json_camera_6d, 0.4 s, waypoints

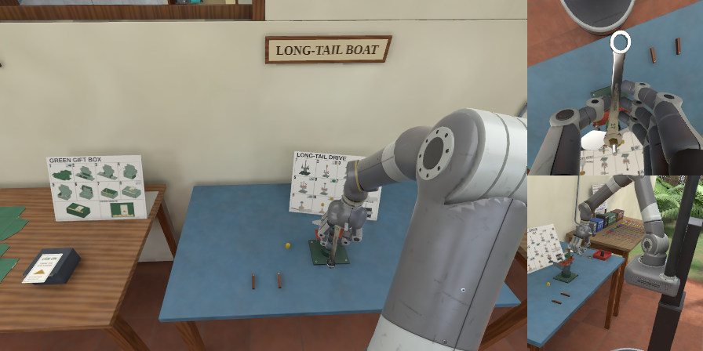R 241 212 839, -7 76 64, -94 -27 21, 12, tips 0 -18 175, 30 17 178, 0 16 178, -30 16 178. Base. Camera 928, 0 -78 -63
{"arm": {"position": [0.241, 0.212, 0.839], "rotation": [-0.337, 0.588, -0.736, -0.939, -0.269, 0.214], "gripper": 0.012, "thumb": [0.000, -0.018, 0.175], "index": [0.030, 0.017, 0.178], "middle": [0.000, 0.016, 0.178], "ring": [-0.030, 0.016, 0.178]}, "base": [0.000, 0.000, 0.000]}

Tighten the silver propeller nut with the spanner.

{"arm": {"position": [0.241, 0.218, 0.842], "rotation": [-0.340, 0.589, -0.734, -0.938, -0.270, 0.218], "gripper": 0.000, "thumb": [0.000, 0.007, 0.163], "index": [0.030, 0.004, 0.173], "middle": [0.000, 0.003, 0.172], "ring": [-0.030, 0.002, 0.172]}, "base": [0.000, 0.000, 0.000]}
